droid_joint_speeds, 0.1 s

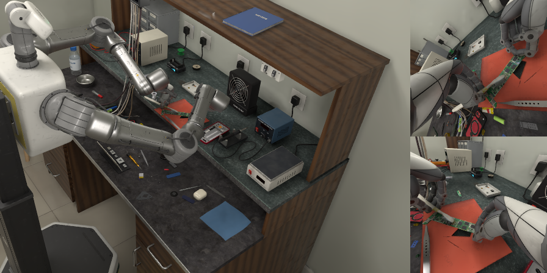R joints 52 32 -40 73 87 -63 -2, 720 -79 172, -34 37 -87, 73 68 0, 0, tips 19 46 122, 21 57 124, 7 48 68, -11 46 61. L joints 83 27 -94 102 55 -97 119, 635 28 198, -10 17 -98, -89 -45 1, 6, tips 16 -38 134, 25 -60 135, 6 -60 135, -12 -60 131. Torso joints 773. Base. Camera -344 -1241 1341, 55 55 -63, 75 -65 9

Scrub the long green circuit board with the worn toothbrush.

[0.00, 0.00, 0.00, 0.00, 0.00, 0.00, 0.00, 1.00, 0.000, 0.000, 0.000, 0.000, 0.000, 0.000, 0.000, 0.000, 0.000, 0.000, 0.000, 0.000, 0.04, 0.18, -0.11, 0.26, 0.02, 0.03, 0.13, 1.00, -0.010, 0.003, 0.004, 0.000, 0.000, 0.000, 0.000, 0.000, 0.000, 0.000, 0.000, 0.000, 0.001, 0.000, 0.000, 0.00]
